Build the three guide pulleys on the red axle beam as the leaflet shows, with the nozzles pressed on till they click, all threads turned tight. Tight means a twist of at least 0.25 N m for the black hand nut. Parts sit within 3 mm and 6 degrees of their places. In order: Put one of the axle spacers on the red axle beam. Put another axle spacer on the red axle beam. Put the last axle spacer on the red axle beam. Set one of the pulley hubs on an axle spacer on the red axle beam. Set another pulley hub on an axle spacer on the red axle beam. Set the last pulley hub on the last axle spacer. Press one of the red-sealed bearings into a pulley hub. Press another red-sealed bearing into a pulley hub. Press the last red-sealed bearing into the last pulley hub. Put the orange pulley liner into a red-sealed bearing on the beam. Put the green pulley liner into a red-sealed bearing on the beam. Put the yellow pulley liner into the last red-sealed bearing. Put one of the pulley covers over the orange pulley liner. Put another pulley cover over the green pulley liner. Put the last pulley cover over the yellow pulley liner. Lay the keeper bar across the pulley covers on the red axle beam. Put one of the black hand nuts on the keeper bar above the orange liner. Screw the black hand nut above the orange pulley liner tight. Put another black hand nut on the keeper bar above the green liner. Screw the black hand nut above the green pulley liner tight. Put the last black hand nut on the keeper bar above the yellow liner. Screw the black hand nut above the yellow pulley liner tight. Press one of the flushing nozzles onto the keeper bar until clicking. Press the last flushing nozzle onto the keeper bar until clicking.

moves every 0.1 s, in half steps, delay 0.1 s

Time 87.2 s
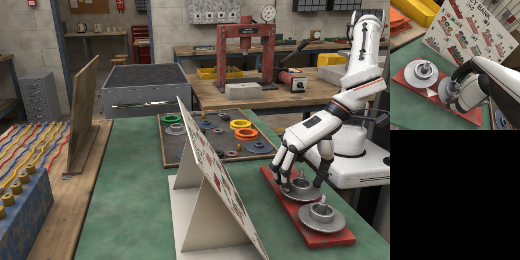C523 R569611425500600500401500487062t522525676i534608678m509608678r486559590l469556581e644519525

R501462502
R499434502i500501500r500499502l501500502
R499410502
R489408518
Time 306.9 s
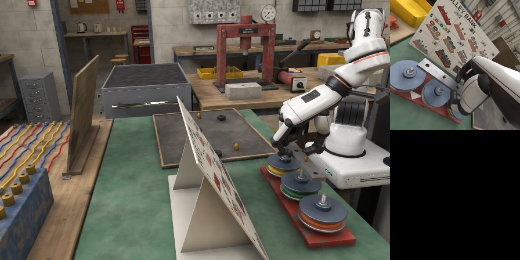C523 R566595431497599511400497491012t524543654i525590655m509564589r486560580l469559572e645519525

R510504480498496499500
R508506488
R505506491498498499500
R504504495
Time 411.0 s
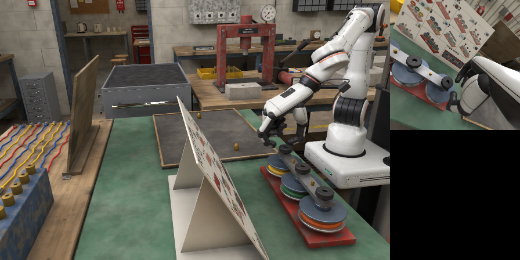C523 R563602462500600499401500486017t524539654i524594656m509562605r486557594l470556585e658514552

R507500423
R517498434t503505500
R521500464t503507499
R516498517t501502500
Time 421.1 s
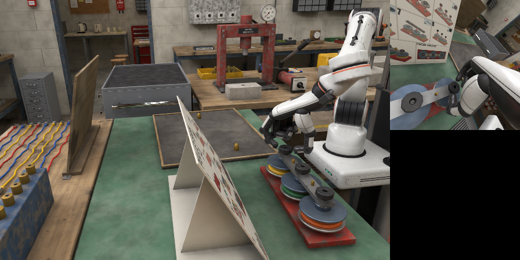C523 R565601455500600500421501561026t523534655i524600657m509562605r486557592l469556583e644518528

R481444538500486500500i500495500
R467458565500476500500t500501500
R459486586500468500500t500501500
R455512591500464500500t499499499
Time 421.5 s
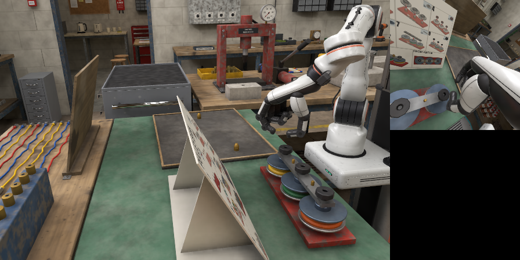C523 R561591463500600500415500553016t524540655i524593657m509562606r486557593l470555585e648516537

R455522593500464500500t500504498i501493498m500500497r500500498l500500498
R454526589499464502500t500499500i500499500m500501500r500500501l501500500
R454532582499464502500t501505499i501495498m500500498r500500499l500500499
R453538576499466502500t500500501i499503501m500500502r500500501l500500501
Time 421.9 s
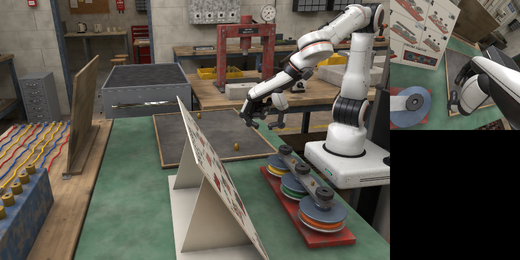C523 R551595482501600500404501527012t524542654i525589656m509562604r486557593l470555584e656514550

R454540568499466502500
R457542563499468504500
R461540556499472504500i500501500
R470538546499478504500l501500500
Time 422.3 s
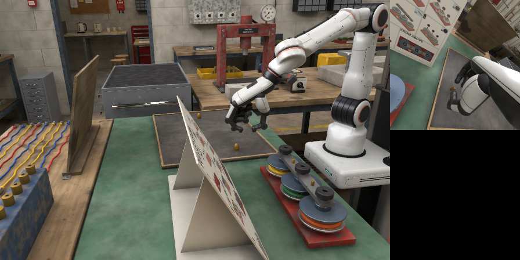C523 R541604497502600500400502501013t524542654i524591657m509562605r486557594l469555584e660514552

R478536533499484502500
R488532521499490502500
R494526513
R498518508499498502500
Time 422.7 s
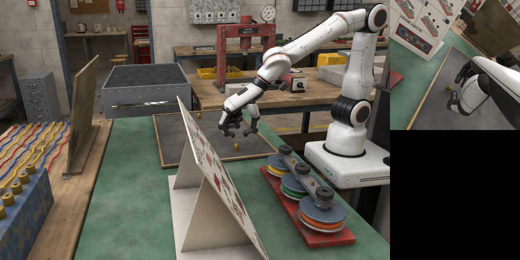C523 R536612504501600500401501487014t524542655i525592657m509562605r486557594l470555585e658514551

R499512504
R499508502
hold
hold
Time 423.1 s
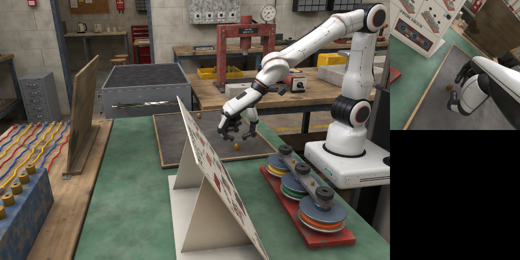C523 R535615505500600500401500486014t524542655i525592657m509562605r486557594l470555585e657514550

hold
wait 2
R493512496
R488526492
R490536493
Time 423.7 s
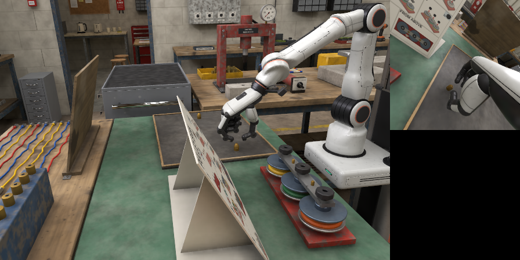C523 R535616505500600500401500486014t524542655i525592657m509562605r486557594l470555584e656514550

R497536497t500503500i500497500
R502528501t500502499i500498499
R501518502t501508497i501492497m500500497r500500497l500500497
R501508502t501500500i500499500m500501500r500500501l501500500
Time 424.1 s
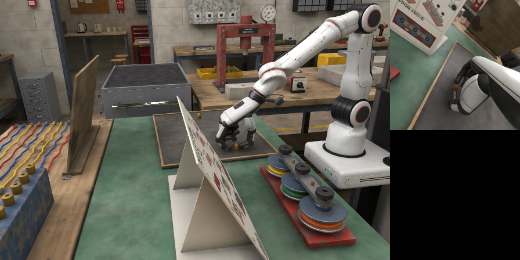C523 R533623504501600500401501486011t524544654i525590656m509562605r486557594l470555585e651514548

Rt501505498i501494498m500500498r500500498l500500499
Rt501509497i502491497m500500495r500500496l501501497
Rt501512496i502488496m500500495r500500496
Rt501514495i502487494m500500495r500500496l501501496
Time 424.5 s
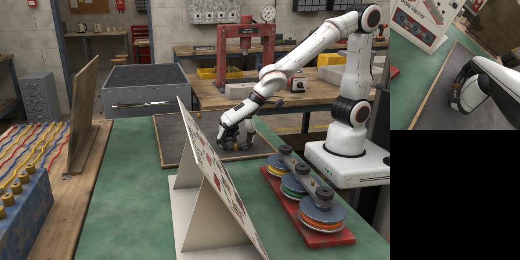C523 R533625504500600500401500486003t525548652i526584654m509562602r486557591l470556582e651514548

Ri502487494m500500496r500501496l501501497
Rt502516494i503484493m500500496r500501496l500501497
Rm500500496r500501496l500501497
Rt502517493m500500496r500501496l500501497
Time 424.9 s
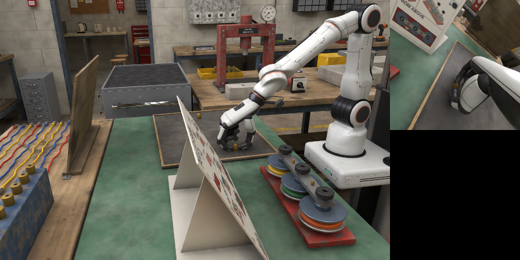C523 R533624504500600500401500486002t525550653i526584655m509562596r486558586l470557578e651514548

Ri503483492m500500496r500501496l500501497
R500498500m500501497l500501497
R500480500m500501497r499502498
R501458498
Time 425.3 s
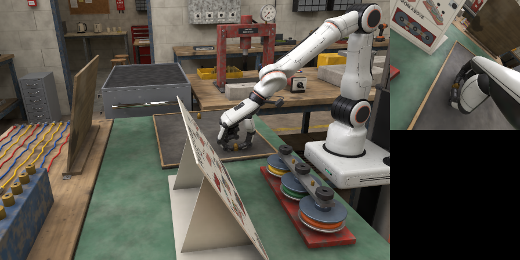C523 R533624504500600500401500486002t525550653i527584656m509562591r486559581l469559574e651514548

R507434483
R514422465m500501500r500502499
R521424440500498500500
R527436418
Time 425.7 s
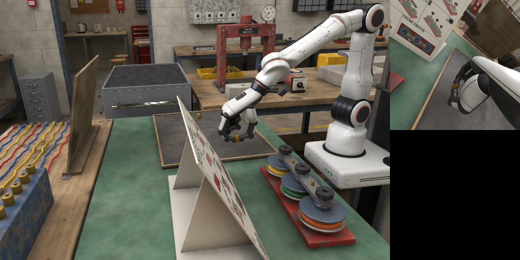C523 R535612500500600500401500486002t525550654i527583656m509563589r486560580l469559573e656514550

R530450409
R531456405500496500500
R534460404
R536460402
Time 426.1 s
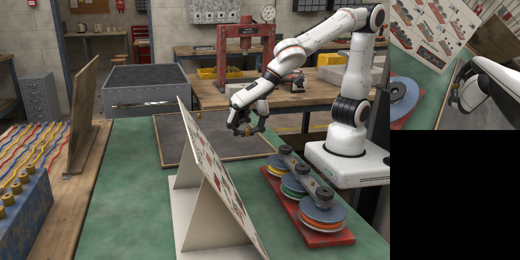C523 R541600481499600500401499485002t525550654i527583656m509564589r486561580l469559573e655514549

R538462403
R540468403
R542472402
R544478402
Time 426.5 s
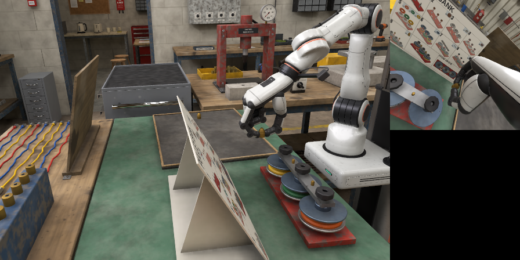C523 R549592459499600501401499484002t525550654i527583656m509564589r486561580l469559573e651515544

R543486406499500498500
R545492407498502499500
R544500413498502499500
R538504424
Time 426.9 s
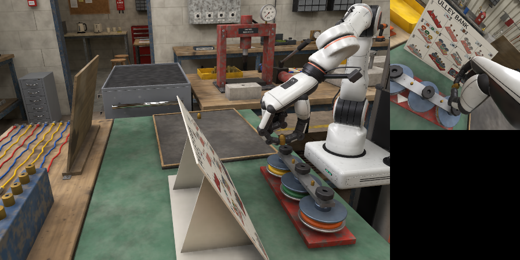C523 R559589437499600501401500485002t525550654i527583656m509564589r486561580l469559573e646516534

R533508435
R531510442498500499500
R524512451498502499500
R520514460
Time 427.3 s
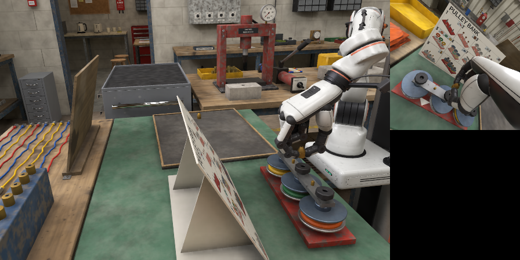C523 R567591420500600501401500486002t525550654i527583656m509564589r486561580l469559573e643520522

R518516468
R515516477
R511514484
R507514490
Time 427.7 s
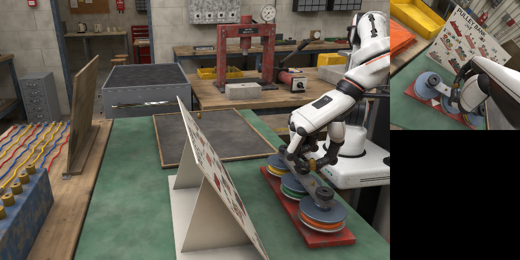C523 R570595414500600501401500487002t525550654i527583656m509564589r486561580l469559573e643521518

R504512495
R502510499
R500506500
R500504500
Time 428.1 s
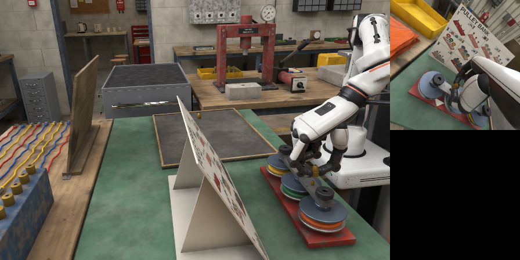C523 R571598412500600500401500487002t525550654i527583656m509564589r486561580l469559573e642522516

R501502502
R501500502
hold
hold
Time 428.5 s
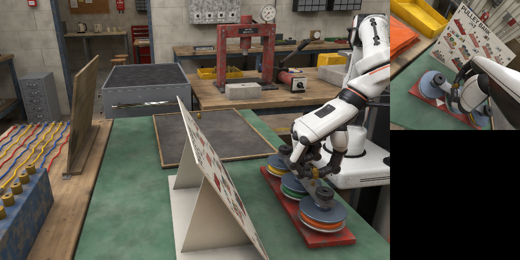C523 R571599411500600500401500487002t525550654i527583656m509564589r486561580l469559573e642522516

Rt503517493i502483490
hold
hold
R501500502
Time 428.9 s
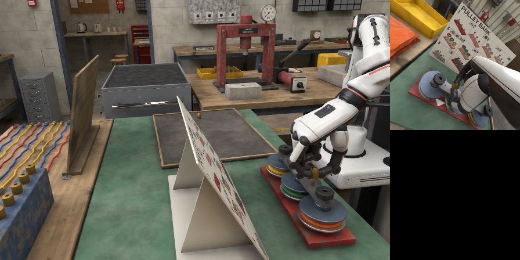C523 R571599411500600500401500487002t526550654i525583656m509564589r486561580l469559573e642522516

R501504504
R500508506
R499510504
R499508502
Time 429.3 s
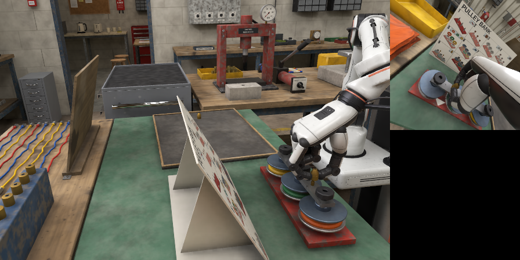C523 R571600412500600500401500487002t526550654i525583656m509564589r486561580l469559573e642522516

R499508502
R501508502
R501510502
R501512502
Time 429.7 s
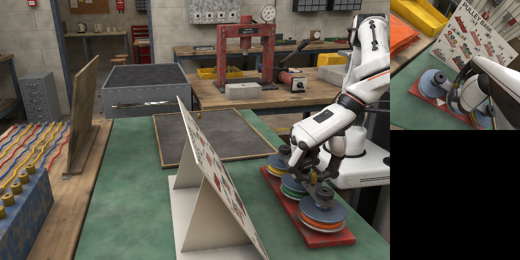C523 R571602412500600500401500487002t526550654i525584656m509564589r486561580l469559573e642522516

R501514502
R501516502
R501518502
R501520502
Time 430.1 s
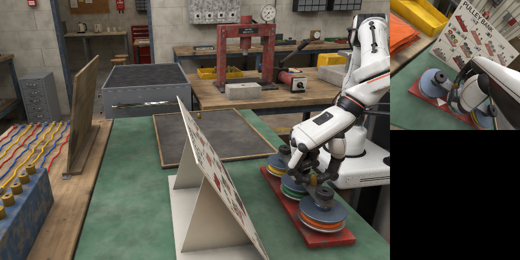C523 R570604412500600499401500487002t526550653i525584655m509564589r486561580l469559573e642522516

R501524502
R501524502
R503526503
R504530501t501517492i503484492
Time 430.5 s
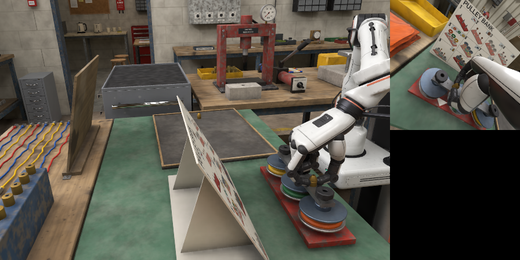C523 R570605412499600499401499487003t526550653i526583655m509564589r486561580l469559573e642522516

R500498500501500498500
R500498500502500499500
hold
hold
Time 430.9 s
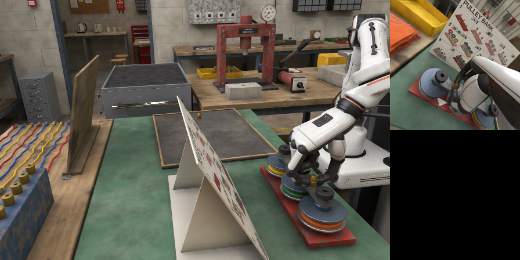C523 R570605412499600499401499487003t526550653i526584655m509564589r486561580l469559573e642522516

hold
hold
R502498501
R502496501
hold
hold
R501494502
hold
R501494502
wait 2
Rt501508497i502491496
Rt500499500i500499500
Ri500501500
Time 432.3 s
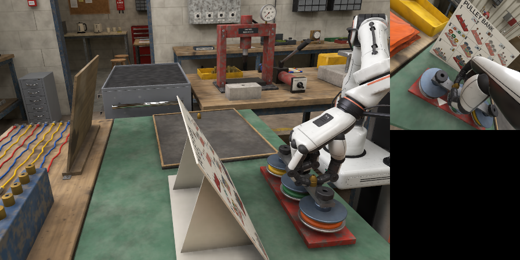C523 R571604412500600500401500487003t526550654i526584656m509564589r486561580l469559573e642522516

Rt500498499i500502499
Rt500498499i500502499
Rt500498500i500502500
Rt500497500i499503500
Rm500500501r500500501l500500501
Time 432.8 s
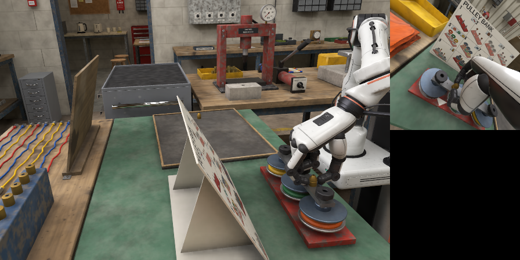C523 R571604412500600500401500487008t526546653i525587656m509564589r486561580l469559573e642522516

Rt499498501m500499507r500500504l501498505
Rt499498501m500497510r500497508l500498504
Ri500501501m500498511r500498505l501497508
Rm500500508r500497507
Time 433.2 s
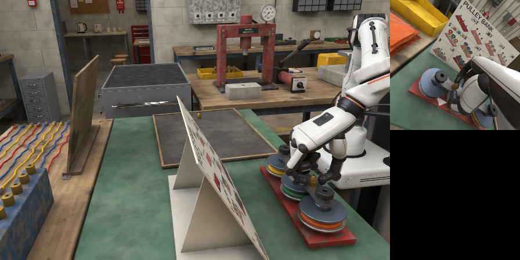C523 R571604412500600500401500487011t525544654i525590656m509561598r486559586l469557577e642522516

R502484501m500500503r500498506l501499506
R502460501m500500503r500498505
R495440517t500499501i500501500r500500503
R484434543l500500501
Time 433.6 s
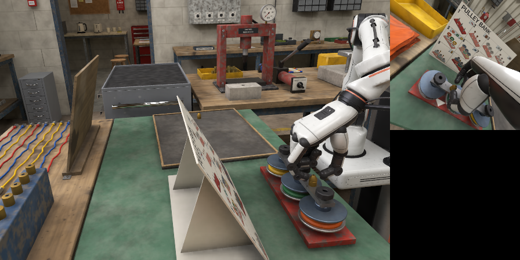C523 R571598412500600500401500487012t525543654i525591657m509561604r486557592l470555584e642522516

R474446570t500499500
R469472589501500498500
R464492598
R460500603m500501501
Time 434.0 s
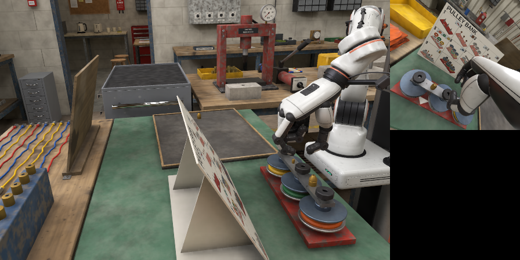C523 R565590428500600499401500487013t525542655i525592657m509561605r486557593l469555584e645518527

R462504604
R462506604
R462506604
R463506602
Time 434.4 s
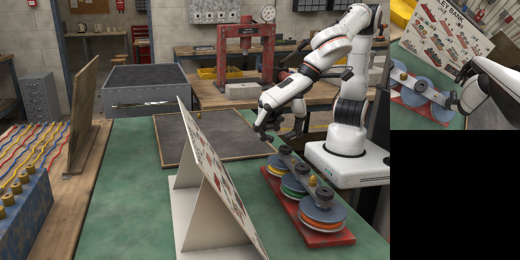C523 R556591450500600499401500486014t525542654i525592657m509562606r486557593l469555584e650515541

R463506600
R461508601
R460510603
R463510602
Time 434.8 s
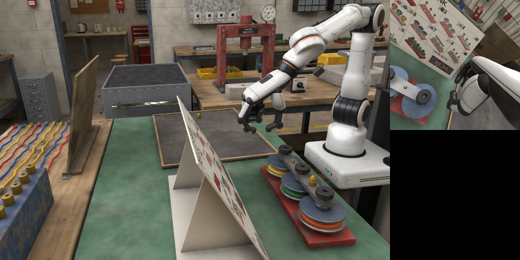C523 R548593472500600499401500486014t525542654i525592657m509562606r486557593l469555584e656514550

R463512602
R463512602
R463514602
R463514600
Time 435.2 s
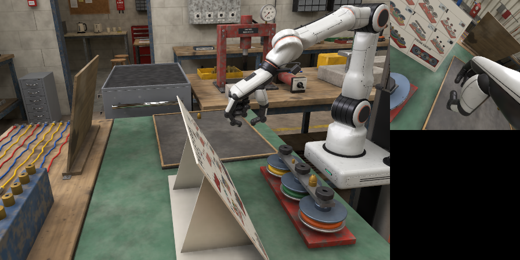C523 R539596494500600499401500486014t525542654i525592657m509562606r486557593l469555584e661514553

R461516599
R461514601
R463514600
R463514600
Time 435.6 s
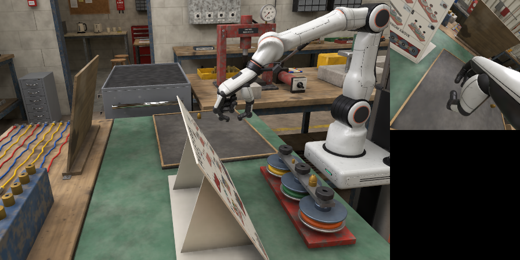C523 R531599516500600499401500486014t525542654i525592657m509562606r486557593l469555584e661514552

R461512601
R461510601500502500500
R461512599
R463512600502500501500
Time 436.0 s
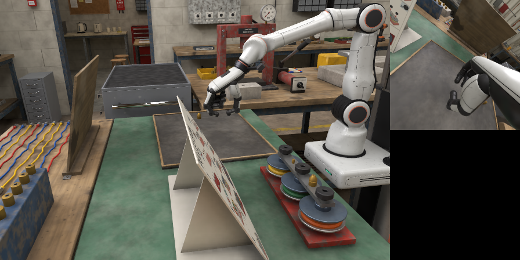C523 R522602539500600499401500487014t525542654i525592657m509562606r486557593l469555584e656514550

R463510600
R461510599
R462510597
R461510599
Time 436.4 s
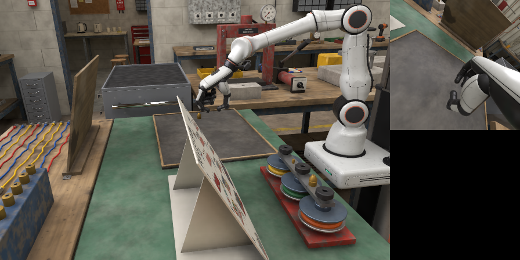C523 R514605561500600499401500487014t525542654i525592657m509562606r486557593l469555584e646515552

R464510596
R466512590
R472514577
R476516564
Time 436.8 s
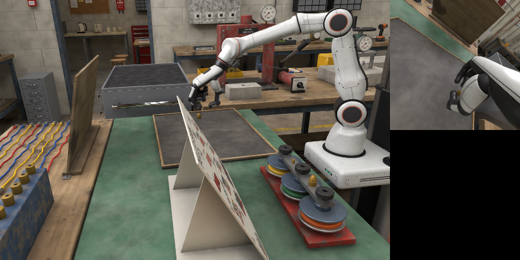C523 R506607581501600499401500487014t525542654i525592657m509562606r486557593l469555584e634517558

R482516549
R487518538
R491518524
R496516513
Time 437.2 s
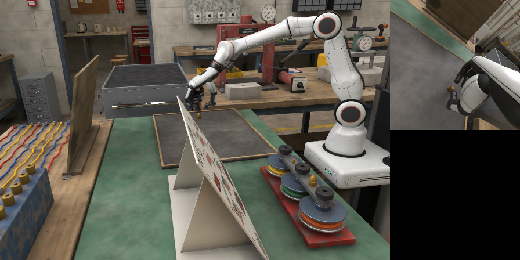C523 R502612592500600500401500487014t525542654i525592657m509562606r486557593l469555584e626520562

R498512506
R501508502
R502506501
hold
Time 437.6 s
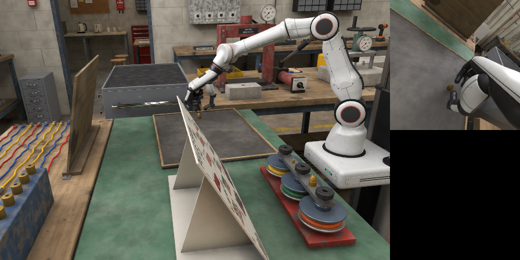C523 R501614593500600500401500487014t525542654i525592657m509562606r486557593l469555584e625521564

R502498499
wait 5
R503498497
hold
hold
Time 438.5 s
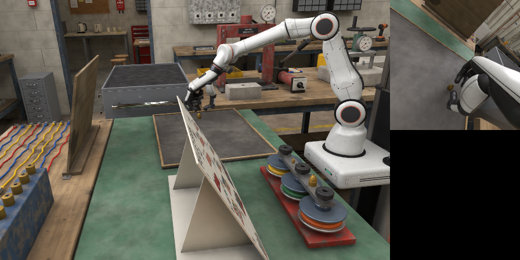C523 R501615593500600500401500487014t525542654i525592657m509562606r486557593l469555584e625521563

hold
R492512498
R485526496
R487536494
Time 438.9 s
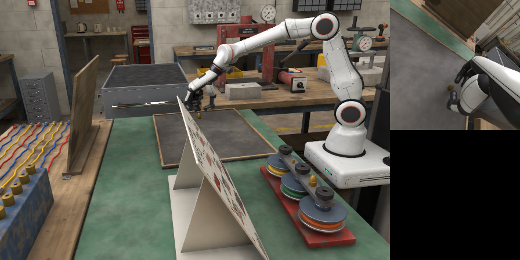C523 R501615593500600500401500487014t525542654i525592657m509562606r486557593l469555584e624521564

R494536498t500503500i500497499
R500530500l501500500
R504520499t500508498i501492497m500500496r500500497l501501498
R502506499t500499500i500499500m499500500r500500501l501500500
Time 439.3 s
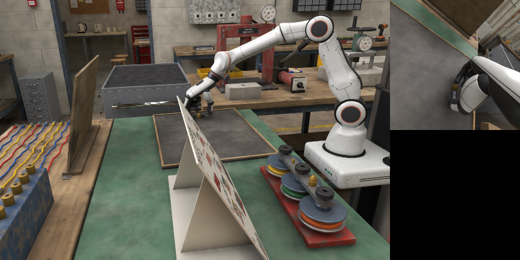C523 R499624592500600500401501487011t525544654i525590656m509562606r486557593l470555584e620523565

Rt500505498i501494498m500500498r500500498l500500498
R502500501t501506497i501494498m500500495r500500496l500500496
Rt501510496i501491497m500500495l501500496
Rt501515494i502487494m500500495r500500496l501501496
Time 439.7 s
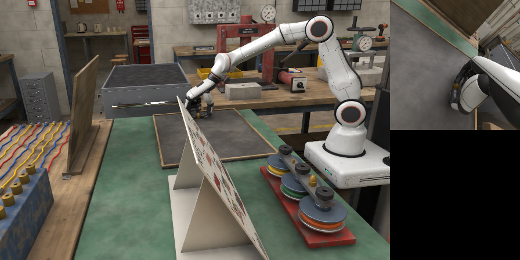C523 R499625592500600500401500487004t525548653i526584654m509562602r486557591l470556582e620523565

Ri502486494m500500496r500501496l501501497
Rt502516494i503485493m500500496r500501496l501501497
Ri503484493m500500496r499501496l500501497
Rt502517493m500500496r499501496l500501497
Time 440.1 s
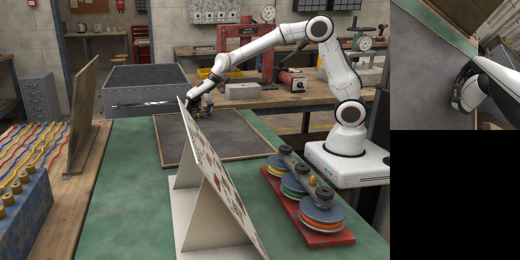C523 R499624592500600500401500487002t525550653i526584655m509562596r487558585l470557577e620523565

Ri503483492m500500496r499501496l500501497
R502498499
R502480501m500502498r500502498l500501498
R503458497
